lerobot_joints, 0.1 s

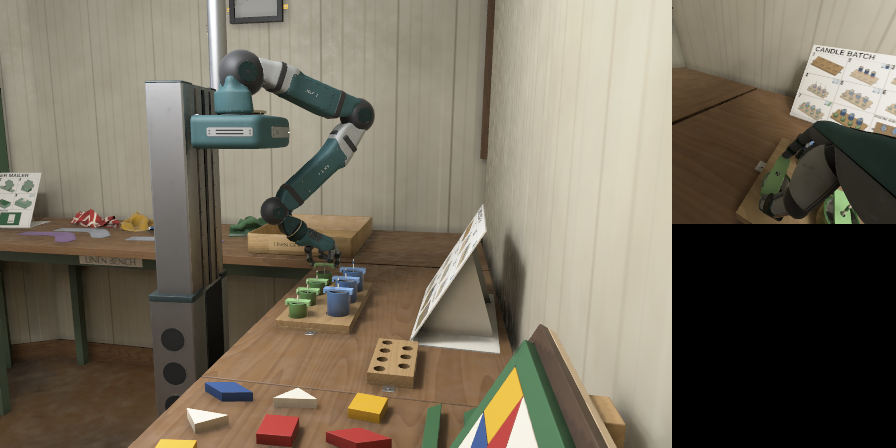R joints -32 101 130 -97 46, 246 155 86, 2 52 -85, 100 -6 -1, 37, tips 15 12 124, 15 82 125, 6 45 63. Torso joints 977. Base. Camera 445 -1296 456, -11 98 -17, 99 11 0
{"j1.pos": -31.6, "j2.pos": 100.5, "j3.pos": 129.7, "j4.pos": -96.8, "j5.pos": 46.1, "grip.pos": 38, "thumb_x.pos": 14.7, "thumb_y.pos": 12.0, "thumb_z.pos": 124.2, "index_x.pos": 14.6, "index_y.pos": 82.1, "index_z.pos": 125.2, "middle_x.pos": 6.4, "middle_y.pos": 44.9, "middle_z.pos": 62.8, "t1.pos": 977.2, "forward.pos": 0.0, "left.pos": 0.0, "turn_left.pos": 0.0}

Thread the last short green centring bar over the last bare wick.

{"j1.pos": -31.4, "j2.pos": 102.6, "j3.pos": 126.9, "j4.pos": -96.0, "j5.pos": 46.0, "grip.pos": 22, "thumb_x.pos": 13.7, "thumb_y.pos": 23.0, "thumb_z.pos": 123.2, "index_x.pos": 16.6, "index_y.pos": 72.1, "index_z.pos": 125.2, "middle_x.pos": 6.4, "middle_y.pos": 44.9, "middle_z.pos": 62.8, "t1.pos": 977.3, "forward.pos": 0.0, "left.pos": 0.0, "turn_left.pos": 0.0}
